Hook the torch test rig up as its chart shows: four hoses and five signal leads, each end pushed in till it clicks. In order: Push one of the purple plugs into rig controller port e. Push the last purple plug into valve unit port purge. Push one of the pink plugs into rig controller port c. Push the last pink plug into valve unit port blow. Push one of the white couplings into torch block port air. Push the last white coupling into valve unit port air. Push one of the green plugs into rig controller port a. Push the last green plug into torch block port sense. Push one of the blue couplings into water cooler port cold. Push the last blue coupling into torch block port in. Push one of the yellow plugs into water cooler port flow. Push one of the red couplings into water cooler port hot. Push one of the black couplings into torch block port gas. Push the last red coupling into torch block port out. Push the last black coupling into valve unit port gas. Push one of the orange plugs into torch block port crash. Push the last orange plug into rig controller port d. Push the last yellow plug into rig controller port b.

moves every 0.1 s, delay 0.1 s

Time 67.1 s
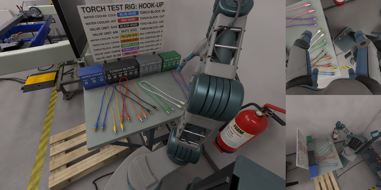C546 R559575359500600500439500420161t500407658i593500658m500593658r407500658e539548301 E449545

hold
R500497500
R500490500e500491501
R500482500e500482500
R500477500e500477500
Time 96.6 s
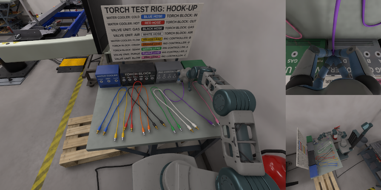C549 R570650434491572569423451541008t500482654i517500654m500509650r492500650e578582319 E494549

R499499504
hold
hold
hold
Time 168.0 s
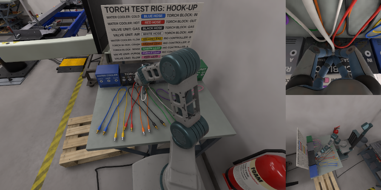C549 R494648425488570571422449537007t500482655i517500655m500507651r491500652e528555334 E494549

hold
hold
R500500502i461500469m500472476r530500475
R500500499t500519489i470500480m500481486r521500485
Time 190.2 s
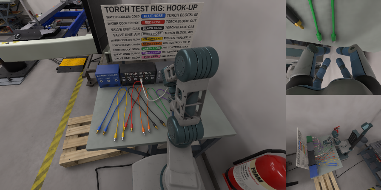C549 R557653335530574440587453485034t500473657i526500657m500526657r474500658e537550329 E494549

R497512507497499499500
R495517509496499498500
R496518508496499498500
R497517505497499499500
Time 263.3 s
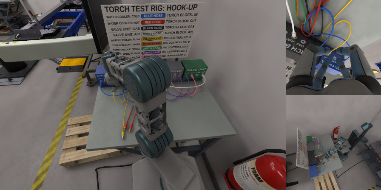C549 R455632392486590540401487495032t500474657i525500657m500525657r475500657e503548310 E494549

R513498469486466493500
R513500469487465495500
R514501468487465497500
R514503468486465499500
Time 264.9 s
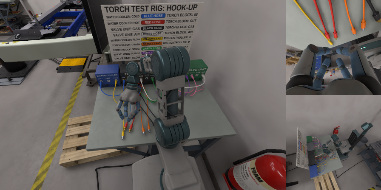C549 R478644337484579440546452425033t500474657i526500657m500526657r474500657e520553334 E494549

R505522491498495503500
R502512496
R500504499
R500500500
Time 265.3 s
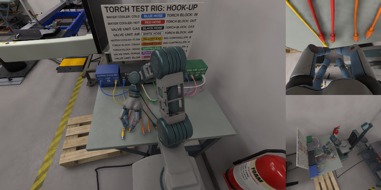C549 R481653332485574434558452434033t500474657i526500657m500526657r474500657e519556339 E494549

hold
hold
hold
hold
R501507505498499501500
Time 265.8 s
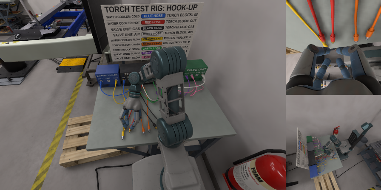C549 R481653332485574435557452433033t500474657i526500657m500526657r474500657e519556339 E494549

R503514510496498501500
R503518511495498501500
R501517507496498501500
R500513503
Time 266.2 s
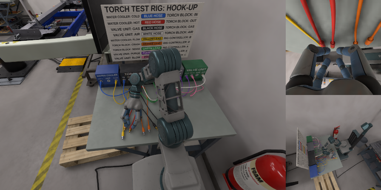C549 R481658335486570430559449438033t500474657i526500657m500526657r474500657e518561346 E494549

R501509501
R502505500
R503502499
R501502500
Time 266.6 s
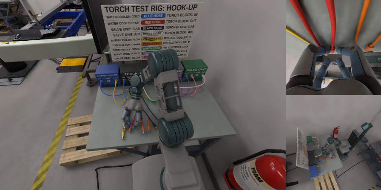C549 R482662336486569429560449438033t500474657i526500657m500526657r474500657e517564350 E494549

R499504500
R498505500
R499504500
hold
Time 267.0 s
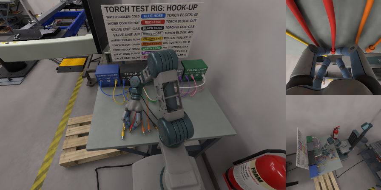C549 R482663336487569429560449438032t500475657i525500657m500526657r474500657e517564350 E494549

R500502500t500498501i502500501
hold
Ri503500501
Rt500497501
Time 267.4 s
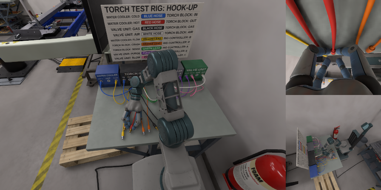C549 R482664336487570429560449438032t500476657i524500657m500526657r474500657e517564351 E494549

Ri504500501
Rt500496502i504500502
Ri505500502
Rt500497502i504500502r501500500
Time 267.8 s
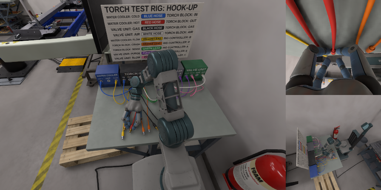C549 R482663336486570429560449438032t500476657i524500657m500526657r474500657e517564351 E494549

R500503500t500510501i490500501m500489500r512500500
R500504500
Rt500502500i498500500m500494500r505500500
Rt500510492i483500489m500486490r514500490
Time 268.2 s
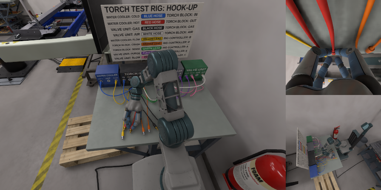C549 R482664336486570430560449438019t500480659i520500659m500517657r483500658e517564351 E494549

Rt500521484i468500476m500473479r527500478
Rt500528480i459500467m500466471r534500470
Rt500527482i460500469m500473477r528500476
Rr526500478
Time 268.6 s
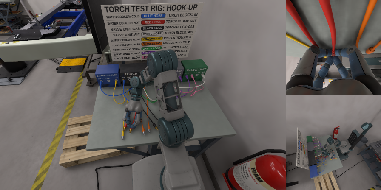C549 R482664336487570429560449438008t500482655i519500656m500509651r492500650e516565351 E494549

R499498500t500523486i464500473m500477482r523500482
R498489501501501499500t500525484i461500470m500474479r526500479
R496479504502504497500t500523486i464500473m500477482r523500482e499487486
R492472509505511491500t500518490i470500480m500483488r517500488
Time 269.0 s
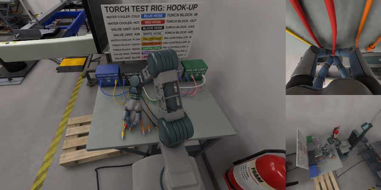C549 R481661336486570430559449437008t500482655i519500656m500509650r492500650e517564350 E494549

R487469514509518485500t500512494i478500487m500491494r509500494
R485472518511524482500t500514493i475500485m500488492r512500492
R483476519512528482500t500518491i471500481m500484489r516500489
R482480521512530483500t500521488i467500477m500480485r520500485
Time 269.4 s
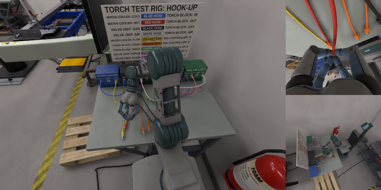C549 R476650343485582445526450417010t500481655i519500656m500510651r491500651e516555337 E494549

R481482522512531485500t500523486i463500473m500476482r524500482
R480484524513532487500t500526484i460500469m500473479r527500478
R480486525513533488500
R480488525513534490500t500525484
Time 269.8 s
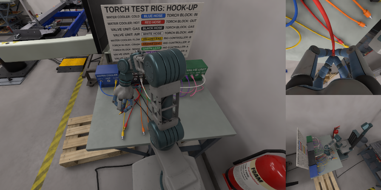C549 R467643353483594470476466409008t500482655i519500656m500509650r492500650e514550324 E494549

R479490525513534493500m500474479
R480492525513534495500
R480493526514535497500
R480494527514535499500
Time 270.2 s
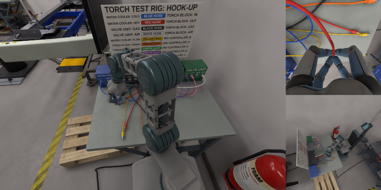C549 R458639364484599496431486429008t500482655i519500656m500509650r492500650e510548315 E494549

R480496527514535502500e481500485
R480498528514534504500
R480499528515534505500
R482500528515534507500
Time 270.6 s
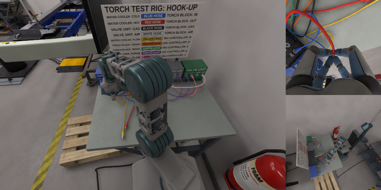C549 R449637377485596523405492470008t500482655i519500656m500509650r492500650e503548309 E494549

R482503528515533510500
R482505528515532512500
R483506529516531514500t500524485i460501468
R484508530516530516500
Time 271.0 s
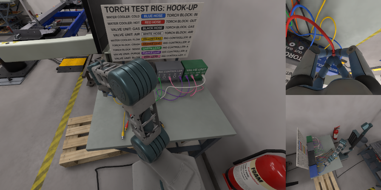C549 R441638389488587549404478514008t500482655i519500656m500509650r492500650e493550308 E494549

R484512531515527517500
R484518536512521514500
R486522539509514509500
R491521533505507504500
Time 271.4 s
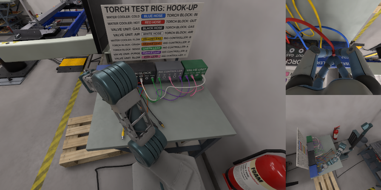C549 R434643404491573567421453540008t500482655i519500656m500509650r492500650e480555313 E494549

R496516522
R499509510
hold
Rt500519489i466501475m500480485r520500485
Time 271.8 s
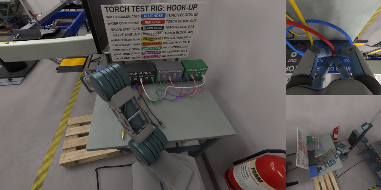C549 R432648412492571570424451542008t500482655i519500656m500509650r492500650e474562321 E494549

Rt500514493i472501482m500487491r513500491
Rt500508497i480501489m500494497r505500497
Ri480501488m500494497
Ri480501488
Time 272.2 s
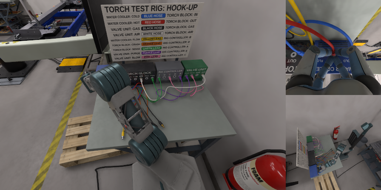C549 R432648412492571570424451541011t500481656i520500656m500510651r491500651e474562321 E494549

hold
hold
R501501502499500500500
R501502504498500500500
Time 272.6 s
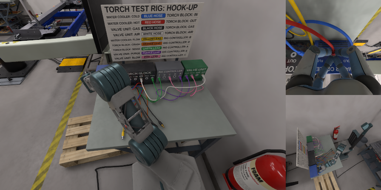C549 R432648412492571570424451541012t500480656i519500656m500510651r490500651e474562321 E494549

hold
hold
R500499502
R500500504
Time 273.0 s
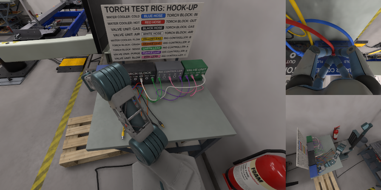C549 R433649413492573568423451542012t500480656i519500656m500510651r490500651e474562322 E494549

R500500505
R499500504
R499500503
R500500503
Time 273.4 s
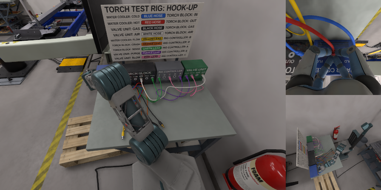C549 R432649415492573568423452542012t500480656i519500656m500510651r490500651e474563323 E494549

R500500503t500514493i477501486m500489493r511500493
Rt500517491i473501483m500485490r515500490
Rt500520488i469500479m500481486r519500486
Rt500523486i465500475m500478483r522500483
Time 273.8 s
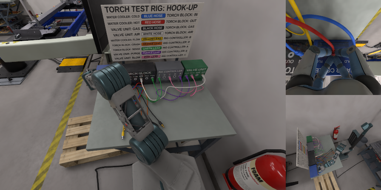C549 R432649415492573568423452542011t500480656i519500655m500510651r491500651e474563324 E494549

Rt500525485i462500471m500475480r525500480
Rt500526484i461500469m500473479r526500479
R500499504
R500499505
R500500506
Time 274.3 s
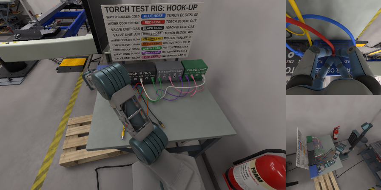C549 R432649415492573568423452542009t500481656i518500655m500509650r492500650e474563324 E494549

R499500505
R500499506
R500499507
R500500507
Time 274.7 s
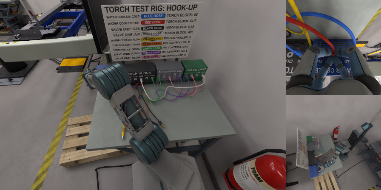C549 R432649416492573568423452543009t500481656i518500655m500509650r492500650e474564325 E494549

R499500508
R499500509
R500499510
R500500509
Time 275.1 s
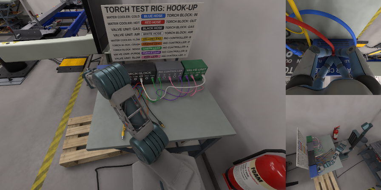C549 R432649418492573568423452543009t500481656i518500655m500509650r492500650e474565326 E494549

R500499508
hold
hold
R500500504t500514493i478500487m500486490r514500490
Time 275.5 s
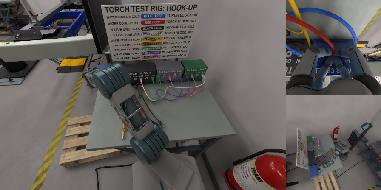C549 R432649418492573567423452543009t500481656i518500655m500509650r492500650e474565326 E494549

R501500500t500499500i499500500m500499500r501500500
R501499498t500498500i502500500m500502500r498500500
R501498496t500498500i502500500m500502500r498500500
R503491492i501500499r499500499
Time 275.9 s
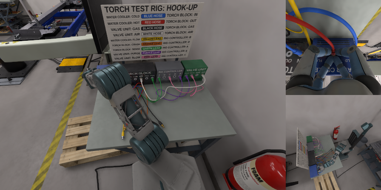C549 R432648417492572568424451542015t500478656i521500656m500512652r489500651e474564325 E494549

R506482487500501501500
R514474478498504502500m500502500r497500500
R523472470494508505500t500498500i502500501m500507503r492500503
R529476466489516509500t500497501i503500502m500510505r490500505
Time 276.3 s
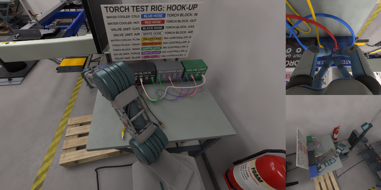C549 R436640410492574567426450546017t500478656i522500655m500514651r487500651e478559319 E494549

R533481468484525512500t500497501i504500502m500510505r490500505
R532487469482530512500t500498501m500507503r493500503
R532491470482531511500m500504502r495500502
R532493470483532510500m500503501
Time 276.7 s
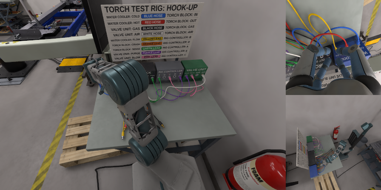C549 R450633396500586551457454578030t500475657i525500657m500524656r477500656e488552310 E494549

R533495470484533508500r498500501
R533497470485534506500
R533498470485535504500t500499500
R533500471486535502500e501500499
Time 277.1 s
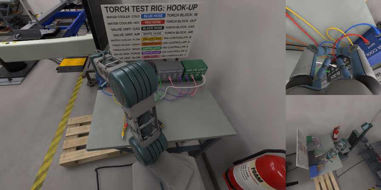C549 R464632383509595529504471596033t500474657i525500657m500526657r474500657e493549307 E494549

R534502472486535500500
R533503471487535497500
R534503471488536495500
R534505471489536494500
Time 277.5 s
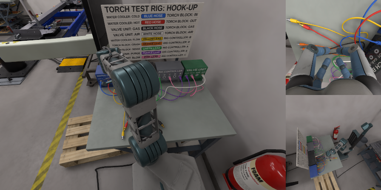C549 R479632371519598504551487585034t500474657i526500657m500526657r474500657e495549306 E494549

R534507471489535492500
R534508472489535490500
R534509472490534487500
R533511472491534485500
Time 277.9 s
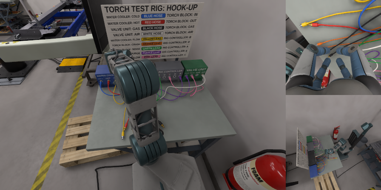C549 R494635358526594478585489551034t500474657i526500657m500526657r474500657e495550309 E494549

R533513472492533483500
R533516473492532481500
R532519473492530481500
R531524474493525482500
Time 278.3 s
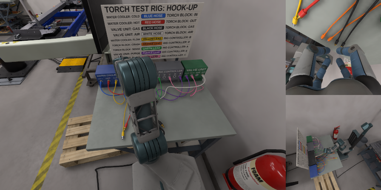C549 R508640346532583455595469510034t500474657i526500657m500526657r474500657e495552317 E494549

R529528475495518485500
R520527483498510491500
R510522491
R503512497
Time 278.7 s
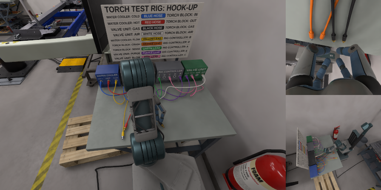C549 R518651338534574442588453491034t500474657i526500657m500526657r474500657e495557325 E494549

R501504499500500500500
R500500500
hold
hold
hold
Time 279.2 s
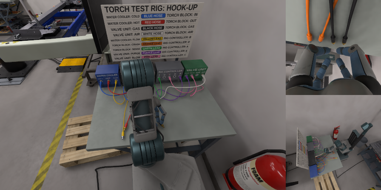C549 R519653337534574442588453491034t500474657i526500657m500526657r474500657e495558325 E494549

hold
R499506503499499499500
R498512505498499498500
R497517506496499498500
R497518505496499498500
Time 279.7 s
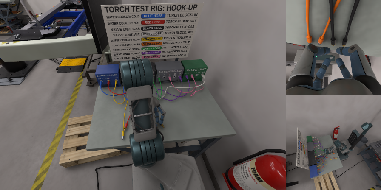C549 R518656338535573441587452492034t500474657i526500657m500526657r474500657e493560328 E494549

R498516504
R498514502499499499500
R499510500
R500506500
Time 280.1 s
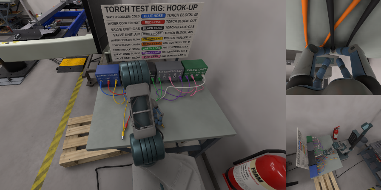C549 R517662340538569439586449496034t500474657i526500657m500526657r474500657e491566335 E494549

R501503500t500499501
Ri502500501
Rt500497501
Rt500496502i504500502
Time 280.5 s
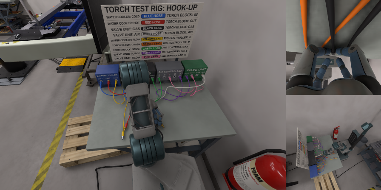C549 R517664340538569439586449496031t500476656i524500656m500526657r474500657e491566335 E494549

hold
R500502500500500500500t500495502i505500502
Rt500495502i505500502
Rt500494502
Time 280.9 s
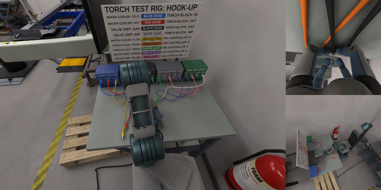C549 R517664340538570439586449495031t500476657i524500657m500526657r474500657e491566335 E494549

Rt500498502i503500502m500498500r502500500
Rt500509501i491500501m500488500r511500500
R500503500t500510501i490500501
R501503499t500502499i497500499m500496499r504500499
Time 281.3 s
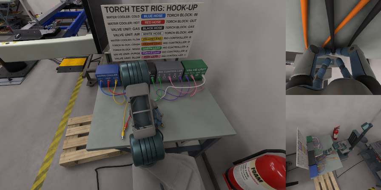C549 R517664340538570439586449495027t500478658i523500657m500523657r477500657e491566335 E494549

Rt500518491i475500487m500478488r522500488
Rt500529482i459500472m500464474r536500474
Rt500535478i453500464m500461468r539500468
Rm500466472r534500472
